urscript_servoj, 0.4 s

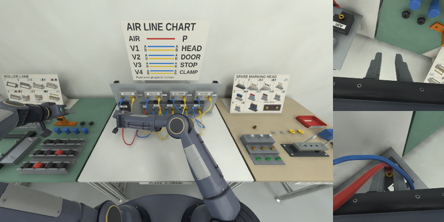R joints -32 78 32 55 -105 41 118, 620 304 77, 75 37 -55, 1 82 57, 14. L joints 22 4 -18 91 31 40 -50, 488 506 227, 75 -1 -66, -16 97 -19, 25. Torso joints 457. Base. Camera 56 1 627, 74 -1 -67, -1 -100 0
servoj([-0.5640, 1.3598, 0.5639, 0.9629, -1.8320, 0.7203, 2.0587]) # right
rq_move(222) # right
servoj([0.3884, 0.0727, -0.3148, 1.5888, 0.5344, 0.6982, -0.8744]) # left
rq_move(197) # left
set_torso([0.457])
set_base([0.000, 0.000, 0.0000])

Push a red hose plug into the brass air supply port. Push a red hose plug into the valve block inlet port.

servoj([-0.5441, 1.4169, 0.6145, 0.8332, -1.7850, 0.6976, 1.9109]) # right
rq_move(255) # right
servoj([0.3877, 0.0733, -0.3149, 1.5860, 0.5321, 0.7001, -0.8711]) # left
set_torso([0.456])
set_base([0.000, 0.000, -0.0004])
